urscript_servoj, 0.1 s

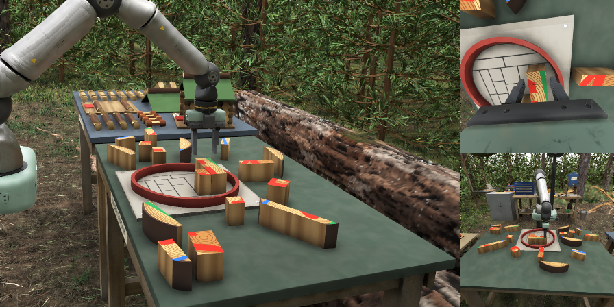R joints 4 41 12 89 -10 50 -77, 614 47 100, 0 0 -100, 100 -2 0, 52. Torso joints 531. Base. Camera 170 -1289 497, 35 89 -28, 93 -36 4
servoj([0.0659, 0.7182, 0.2131, 1.5602, -0.1797, 0.8812, -1.3377])
rq_move(135)
set_torso([0.531])
set_base([0.000, 0.000, 0.0000])

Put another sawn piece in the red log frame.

servoj([0.0578, 0.7404, 0.1869, 1.4931, -0.1348, 0.9164, -1.2314])
rq_move(140)
